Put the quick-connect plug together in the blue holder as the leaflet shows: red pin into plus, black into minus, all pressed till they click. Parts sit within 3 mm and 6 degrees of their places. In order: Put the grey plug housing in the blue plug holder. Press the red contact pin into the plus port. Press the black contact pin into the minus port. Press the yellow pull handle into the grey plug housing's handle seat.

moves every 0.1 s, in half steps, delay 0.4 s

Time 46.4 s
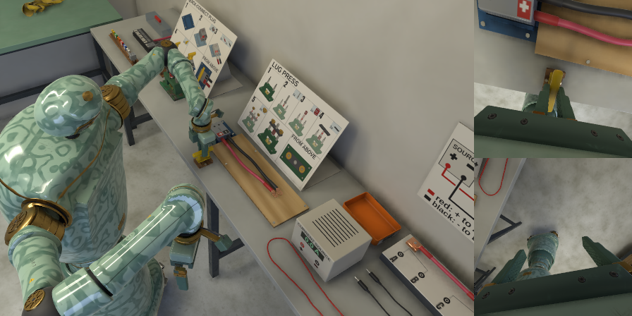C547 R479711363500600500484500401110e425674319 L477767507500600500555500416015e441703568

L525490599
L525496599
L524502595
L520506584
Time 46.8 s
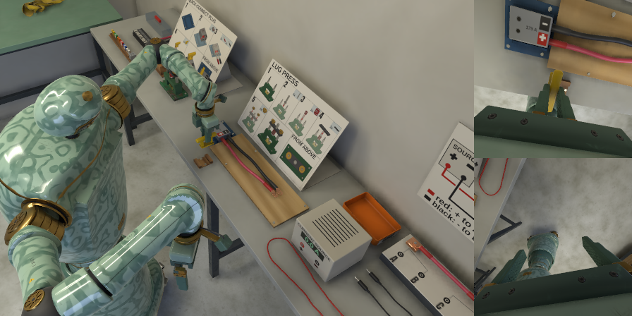C547 R479711363500600500484500401110e425674319 L480759519500600499555499416015e431704573

L513512559
L508516533
L503514514
hold
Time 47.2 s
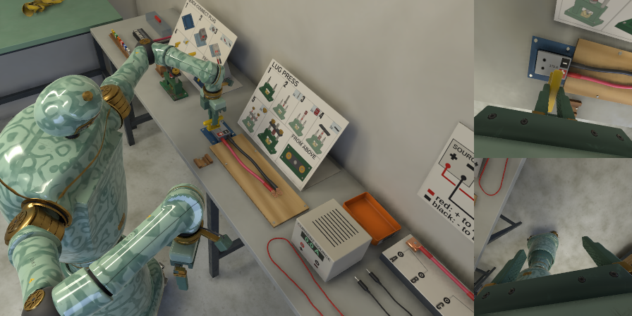C547 R479711363500600500484500401110e425674319 L485758541500600499555499416015e422707575

L500502500
L500500500
hold
hold
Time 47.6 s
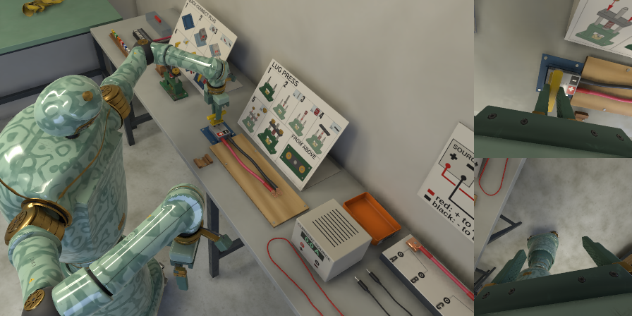C547 R479711363500600500484500401110e425674319 L487761550500600500555500416015e420708576

hold
hold
hold
L500500498
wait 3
L500502500
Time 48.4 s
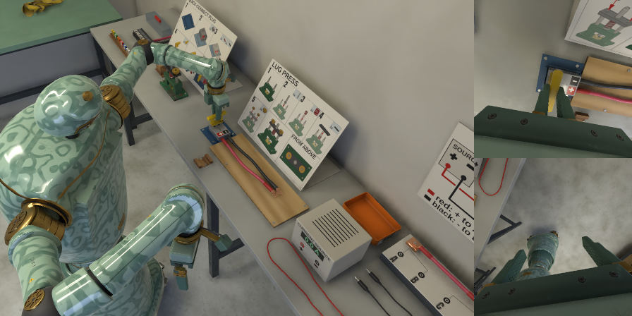C547 R479711363500600500484500401110e425674319 L487762550500600500555500416015e420708576

L500504498
L497510496
L497514496
L498514498
L500516500
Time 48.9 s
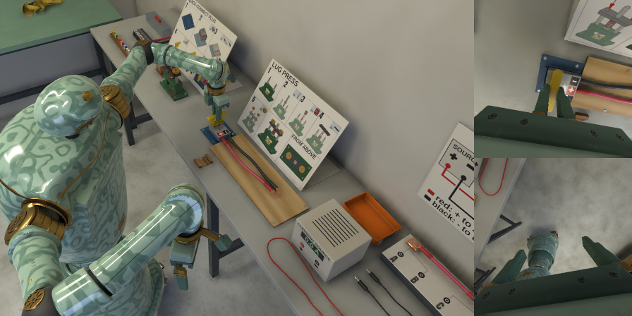C547 R479711363500600500484500401110e425674319 L487762549500600500555500416015e420707576

L500520500
L500524500
L500524500
L498524500
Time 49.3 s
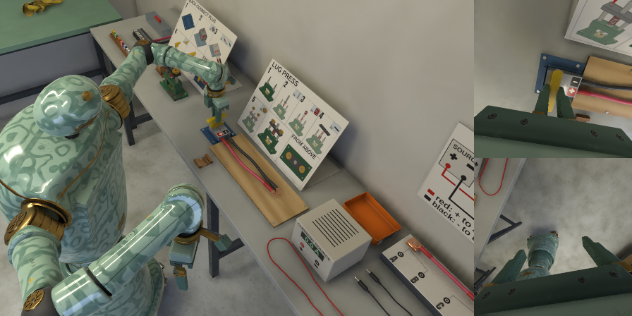C547 R478711363500600500484500401110e425674319 L487764549501600500555500416015e420708576

hold
hold
L500522500
L500518500
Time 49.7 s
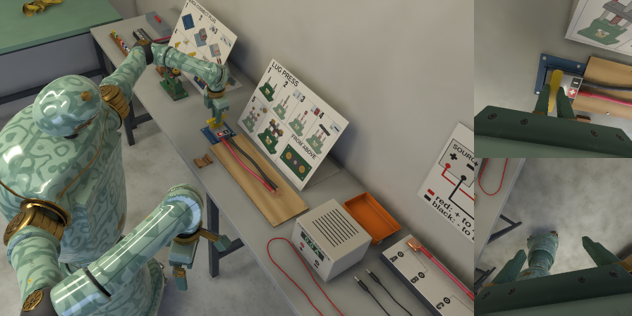C547 R478711362500600500484500401110e425674319 L487765549501600500555500416015e420708576

L500510500
L500504500
L500500498
L500498498
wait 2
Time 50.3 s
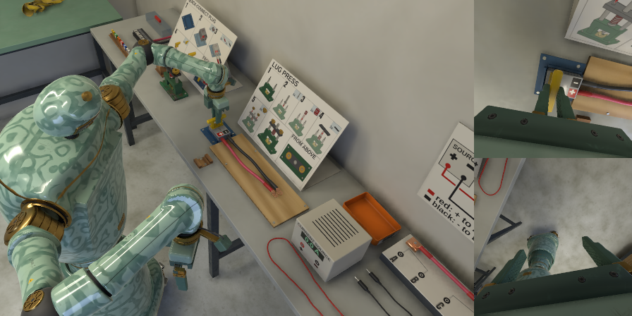C547 R478711363500600500484500401110e425674319 L487765549500600500555500416015e420708576

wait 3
L500500500
L500502500
L498508498
L500514498
L500520498
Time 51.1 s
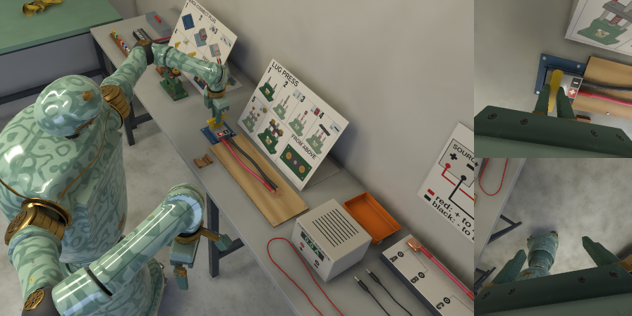C547 R479711363500600500484500401110e425674319 L487765549500600500555500416015e420708576

L500526498
L498528500
L498530500
hold
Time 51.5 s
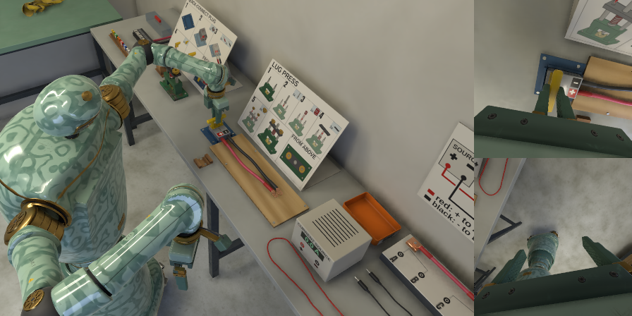C547 R478711363500600500484500401110e425674319 L487765549501600500555500416015e420707576

hold
L500528498
L500524498
L498514500
L498506500
L500502498
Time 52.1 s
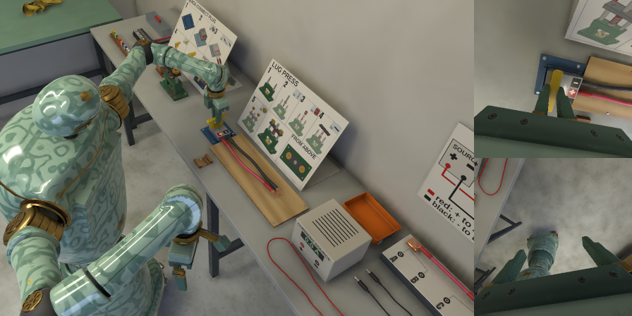C547 R478711362500600500484500401110e425674319 L487765549501600500555500416015e421708575

L500498498
hold
hold
hold
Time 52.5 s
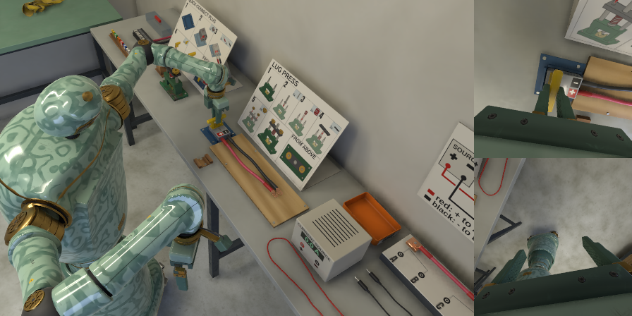C547 R479711363500600500484500401110e425674319 L487765549501600500555500416015e420708576

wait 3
L498496500
L498494500
L500494498
hold
hold
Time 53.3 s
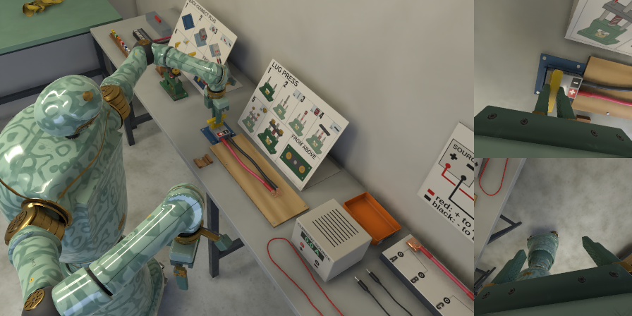C547 R479711363500600500484500401110e425674319 L487765549500600500555500416015e420708576

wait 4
L498498500
L498500500
L498504500
L498504502
L498504502
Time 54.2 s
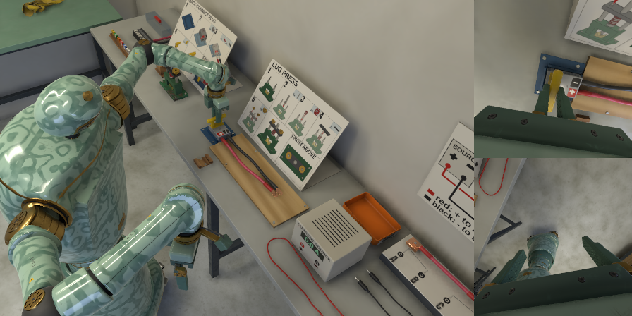C547 R479711363500600500484500401110e425674319 L487765549500600500555500416015e420707575

hold
L500504500500500500535
hold
hold
